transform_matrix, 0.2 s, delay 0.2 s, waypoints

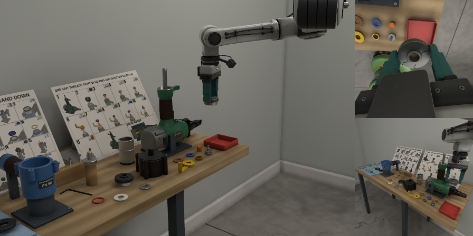R 820 -55 196, 0 0 -100, 48 -88 0, 57. Camera -342 912 555, 79 -55 -28, -58 -81 -3
matrix: 0.878 0.479 -0.003 0.820 0.479 -0.878 0.003 -0.055 -0.001 -0.004 -1.000 0.196; gripper: 0.057

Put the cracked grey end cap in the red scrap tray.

matrix: 0.942 0.335 -0.002 0.809 0.335 -0.942 0.004 -0.073 -0.001 -0.004 -1.000 0.152; gripper: 0.047
